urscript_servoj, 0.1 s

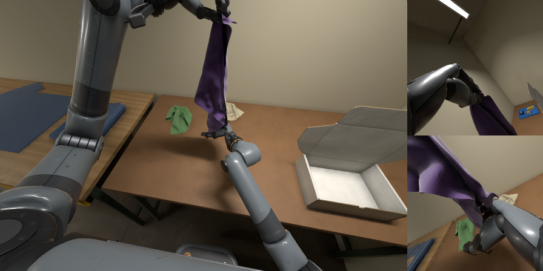R joints 5 7 -33 107 9 -31 78, 580 60 156, 25 92 -31, 97 -26 0, 57, tips 17 7 124, 27 85 125, 6 76 125, -16 81 121. L joints 50 40 -3 115 90 -55 -7, 562 35 557, 31 -76 -58, -22 53 -82, 0, tips 15 -37 125, 24 -51 125, 6 -51 126, -13 -48 121. Torso joints 713. Base. Head 9 49. Camera 127 12 625, 65 10 -75, 15 -99 0
servoj([0.0836, 0.1163, -0.5681, 1.8638, 0.1605, -0.5397, 1.3652]) # right
rq_move(105) # right
set_thumb([0.017, 0.007, 0.124]) # right
set_index([0.027, 0.085, 0.125]) # right
set_middle([0.006, 0.076, 0.125]) # right
set_ring([-0.016, 0.081, 0.121]) # right
servoj([0.8684, 0.6907, -0.0497, 2.0089, 1.5756, -0.9590, -0.1139]) # left
rq_move(255) # left
set_thumb([0.015, -0.037, 0.125]) # left
set_index([0.024, -0.051, 0.125]) # left
set_middle([0.006, -0.051, 0.126]) # left
set_ring([-0.013, -0.048, 0.121]) # left
set_torso([0.713])
set_base([0.000, 0.000, 0.0000])
set_head([0.1508, 0.8517])

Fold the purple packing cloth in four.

rq_move(122) # right
set_thumb([0.017, 0.010, 0.124]) # right
set_index([0.027, 0.081, 0.125]) # right
set_middle([0.006, 0.071, 0.125]) # right
set_ring([-0.016, 0.076, 0.121]) # right
set_thumb([0.019, -0.062, 0.115]) # left
set_index([0.023, -0.038, 0.120]) # left
set_middle([0.006, -0.043, 0.122]) # left
set_base([0.000, 0.000, 0.0002])
